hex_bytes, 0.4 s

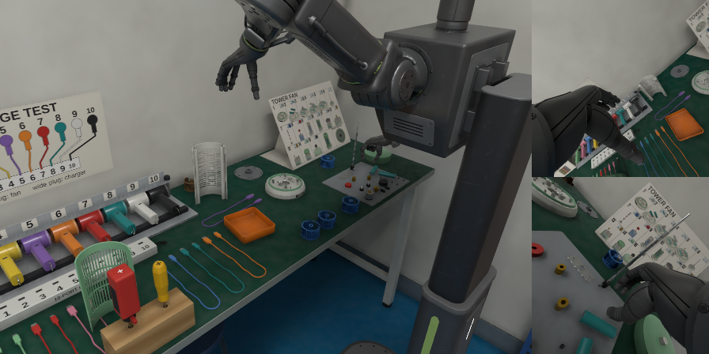R 430 718 1492, -13 99 9, -83 -16 54, 29, tips 13 19 105, 20 60 105, 5 60 105, -8 34 55, -18 33 50. L -50 296 977, 0 100 0, 70 0 -71, 81, tips 13 10 103, 18 -89 104, 3 -90 105, -11 -90 102, -24 -88 86. Base. Camera 1582, 1 48 88, 100 -2 0

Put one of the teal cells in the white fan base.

78272284B80781B73EA458008008008008008008008008008008008008008008008018067FE800800800000800800800800800800800800800800800800800800800800800800
